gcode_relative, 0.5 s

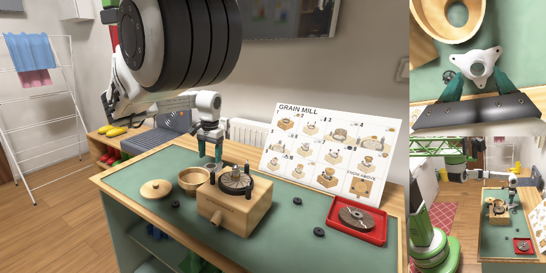R 799 288 92, -1 0 -100, -1 100 0, 68. Camera 149 -194 516, 73 57 -38, 61 -79 -3

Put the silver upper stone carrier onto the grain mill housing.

G91 G1 X0.5 Y-1.2 Z-15.5 A0.0 B-0.4 C-0.4 S68.1
